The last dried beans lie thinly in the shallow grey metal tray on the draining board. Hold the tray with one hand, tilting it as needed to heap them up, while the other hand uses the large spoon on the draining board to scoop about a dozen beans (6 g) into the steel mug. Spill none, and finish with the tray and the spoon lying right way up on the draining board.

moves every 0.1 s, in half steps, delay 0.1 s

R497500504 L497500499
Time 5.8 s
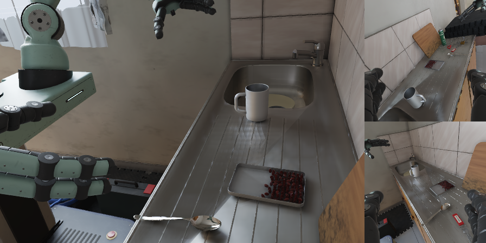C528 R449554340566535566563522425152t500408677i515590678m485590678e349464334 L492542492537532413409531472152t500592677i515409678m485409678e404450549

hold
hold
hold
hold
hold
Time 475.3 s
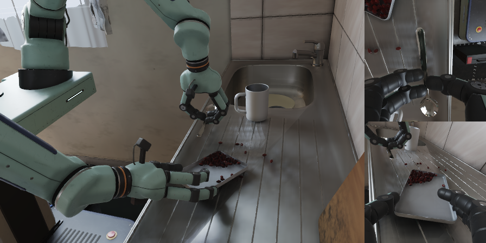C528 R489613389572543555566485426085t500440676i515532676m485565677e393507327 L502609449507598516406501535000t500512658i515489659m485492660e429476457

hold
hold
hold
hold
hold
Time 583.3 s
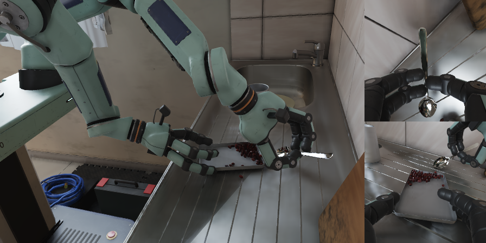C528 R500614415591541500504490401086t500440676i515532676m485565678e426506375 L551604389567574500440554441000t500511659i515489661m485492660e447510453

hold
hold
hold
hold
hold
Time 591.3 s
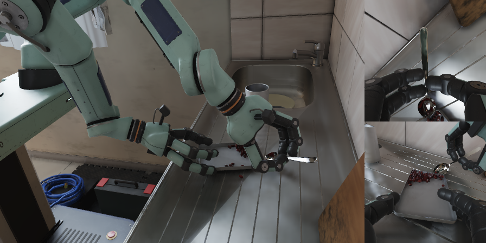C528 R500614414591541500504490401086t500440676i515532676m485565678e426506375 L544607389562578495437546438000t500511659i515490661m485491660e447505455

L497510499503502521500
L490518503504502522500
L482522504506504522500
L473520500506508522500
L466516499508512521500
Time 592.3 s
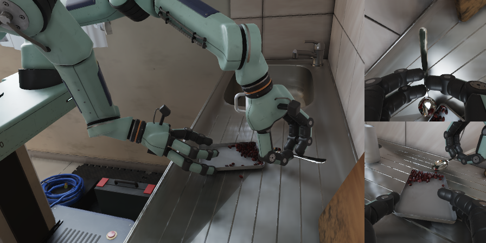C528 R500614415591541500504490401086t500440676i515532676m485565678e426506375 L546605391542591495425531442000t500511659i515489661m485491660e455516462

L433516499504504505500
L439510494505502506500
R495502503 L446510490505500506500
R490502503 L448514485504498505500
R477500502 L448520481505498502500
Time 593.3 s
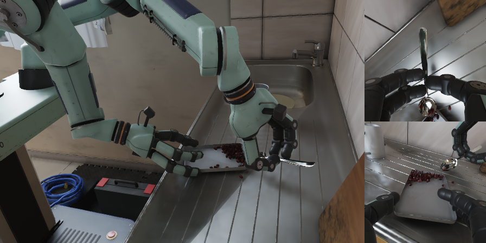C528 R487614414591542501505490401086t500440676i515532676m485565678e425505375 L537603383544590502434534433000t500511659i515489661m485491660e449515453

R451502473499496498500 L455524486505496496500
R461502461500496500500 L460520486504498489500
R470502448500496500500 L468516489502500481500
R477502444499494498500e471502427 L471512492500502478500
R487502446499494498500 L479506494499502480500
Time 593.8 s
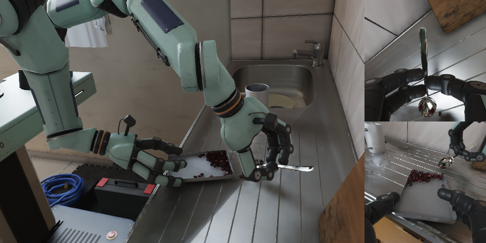C528 R479614404591542504509490401086t500440676i515532676m485565678e423504368 L535604380554584504442541430000t500511659i515489661m485492660e445513449

R496502451500494500500 L484502494499500485500
R507502459500494500500
R512502470
R510500480499498498500 L493500504
R505500488
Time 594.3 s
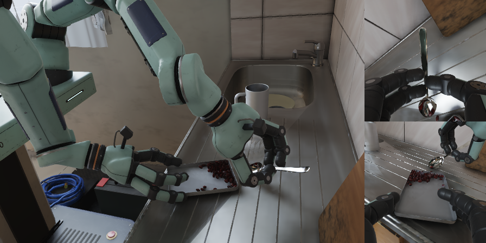C528 R481614393591541508514490401086t500440676i515532676m485565678e416502356 L534604378561579504446545429000t500511659i515489661m485492660e442510447

L492500502500502500500
R498502501500500500500
hold
hold
hold
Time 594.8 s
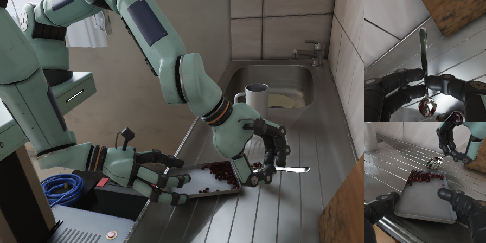C528 R481614391591541509514490401086t500440676i515532676m485565678e415502354 L534604378561579503445545430000t500511659i515489661m485492660e442510447

hold
L490500503
hold
hold
hold
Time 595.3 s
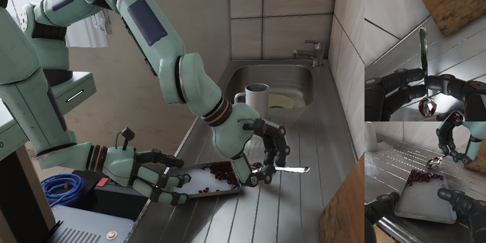C528 R481614391591541509514490401086t500440676i515532676m485565678e415502355 L534604379561579503445545430000t500511659i515489661m485492660e442510447

L489502501500500496500
L487508502500500491500
L484508499500500491500
L482506500499500494500
L482502500
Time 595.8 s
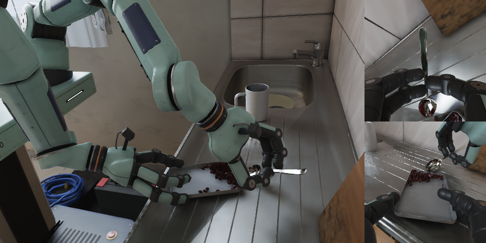C528 R481614391591541509514490401086t500440676i515532676m485565678e415502355 L532606378565576503448548429000t500511659i515489661m485491660e440509445

L482502500
L480502501
L480500501
L480500501
L482500500
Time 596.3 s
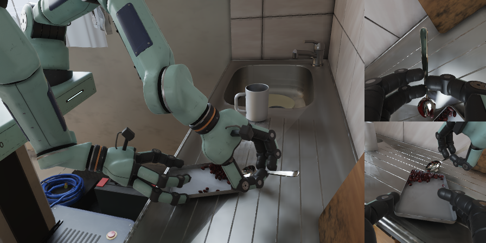C528 R481614391591541509514490401086t500440676i515532676m485565678e415502354 L529606378565576503448548429000t500511659i515489661m485491660e439507445

L487502500500502504500
L491502500500502509500
L501504502501500515500
L503506501501500520500
L498512505501500524500
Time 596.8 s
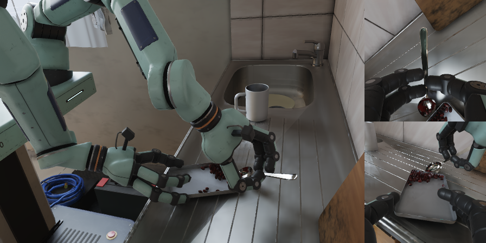C528 R481614391591541509514490401086t500440676i515532676m485565678e415502355 L528607378557582504443543430000t500511659i515489661m485491660e442510447

L489516505502504523500
L484510503503508521500
L477504502504512518500
L470502503503514514500
L466510503503512512500
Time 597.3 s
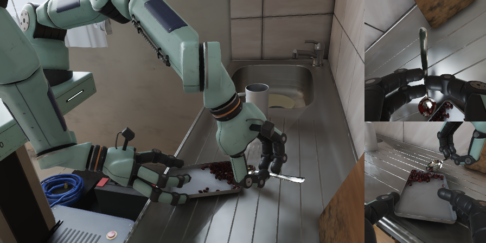C528 R481614391591541509514490401086t500440676i515532676m485565678e415502355 L530607377544590502434534432000t500511659i515489661m485491660e446517449

L463512502504510507500
hold
hold
hold
hold
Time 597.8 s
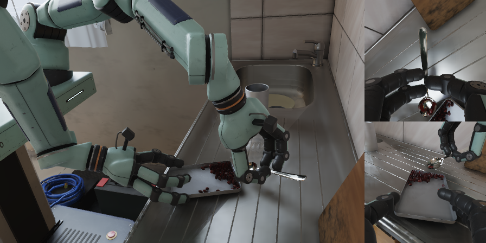C528 R481614391591541509514490401086t500440676i515532676m485565678e415502355 L531605377542591500432531434000t500511659i515489661m485492660e447517450

L461524506
hold
hold
L459520502503508505500
L454514498500512504500
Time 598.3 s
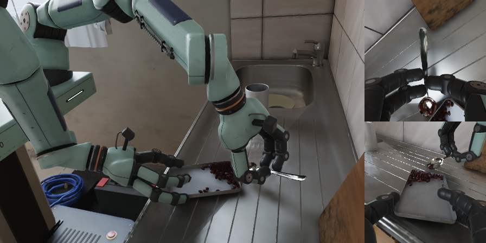C528 R481614391591541509514490401086t500440676i515532676m485565678e415502355 L530605377541591500431531434000t500511659i515489661m485492660e447516450

L451506495495518503500
L448498490492522502500
L449492487490522503500
L446492486488524503500
L447494488487524504500e519516520
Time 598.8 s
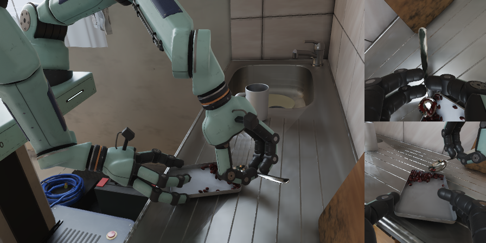C528 R481614391591541509514490401086t500440676i515532676m485565678e415502354 L522603374539591487422526443000t500511659i515489661m485492660e449507457

L454490489484524503500e521518521
L462488494481522502500
L471488505478518500500
L478488515471514496500
L481488520469514495500
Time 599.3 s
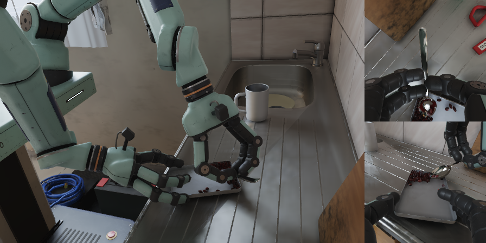C528 R481614392591541509514490401086t500440676i515532676m485565678e415502354 L512601373533586462411515456000t500511659i515489661m485492660e452495472

L479490521469514495500
L479494521471512494500
L472506516477510498500e513518509
L469520518486508498500e502516481
L466512512488506497500e491512464
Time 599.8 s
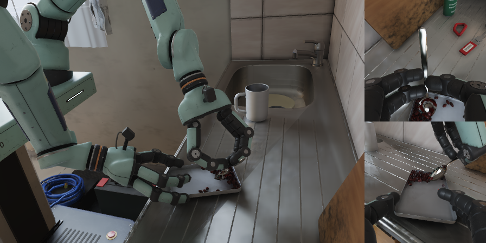C528 R481614392591541509514490401086t500440676i515532676m485565678e415502355 L509599377530575441407507463000t500511659i515489661m485492660e446484474

L469504510488506497500e502520477
L467510514488504499500e522532500
L477510518488504499500e531538509
L481500516481508498500
L479494517473512495500
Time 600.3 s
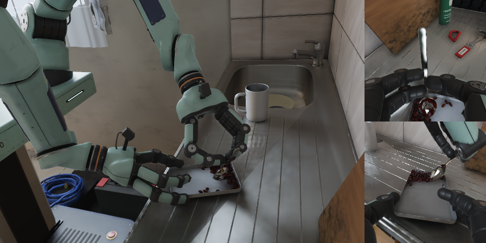C528 R481614391591541509514490401086t500440676i515532676m485565678e415502355 L508597378529566430406505466000t500511659i515489661m485492660e442481469

L483492524466512494500
L483492524466512494500
L484492521467512496500
L485492519469512495500
L488494517474510497500
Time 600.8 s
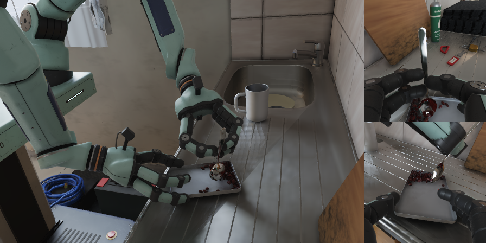C528 R481614391591541509514490401086t500440676i515532676m485565678e415502355 L505594383525544414404502473000t500511659i515489661m485492660e449485478

L490496512483508497500
L493498504490504498500
L494500501
hold
hold
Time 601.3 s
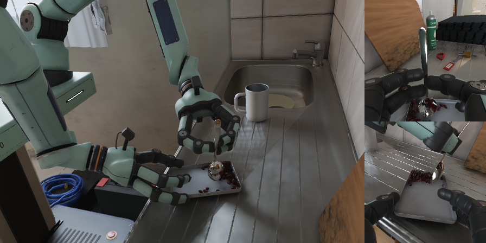C528 R481614392591541509514490401086t500440676i515532676m485565678e415502355 L504593385522534409403501477000t500511659i515489661m485492660e454490484

L496500502
hold
hold
hold
hold
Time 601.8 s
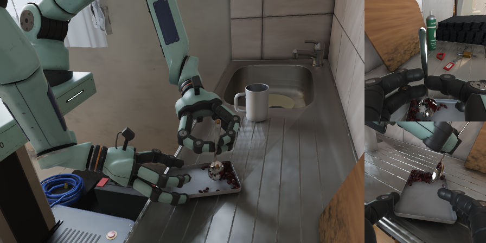C528 R481614392591541509514490401086t500440676i515532676m485565678e415502355 L504593385522534409403501477000t500511659i515489661m485492660e454490484

hold
hold
hold
hold
hold
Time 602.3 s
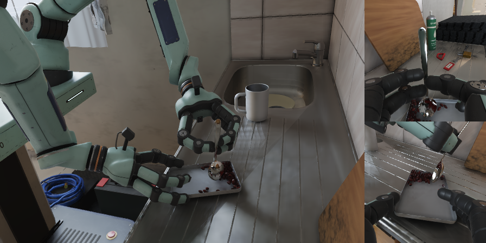C528 R481614392591541509514490401086t500440676i515532676m485565678e415502355 L504593385522534409403501477000t500511659i515489661m485492660e454490484

hold
hold
hold
hold
hold
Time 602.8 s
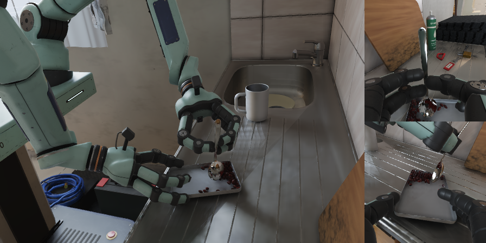C528 R481614392591541509514490401086t500440676i515532676m485565678e415502355 L504593385522534409403501477000t500511659i515489661m485492660e454490484

hold
hold
Rt500525499i500499500m500465497
hold
hold
